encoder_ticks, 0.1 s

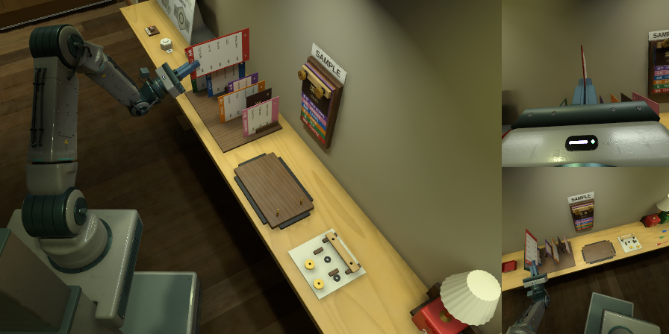R joints -1 48 -14 112 53 -89 -9, 615 -266 206, 45 -83 34, -87 -49 -2, 1. Torso joints 472. Base. Camera -407 -466 984, 61 2 -79, 1 -100 -1
2032,2596,1883,3327,2654,1033,1950,1,472,0,0,2048

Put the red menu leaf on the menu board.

2032,2594,1882,3330,2654,1035,1945,0,472,0,0,2048
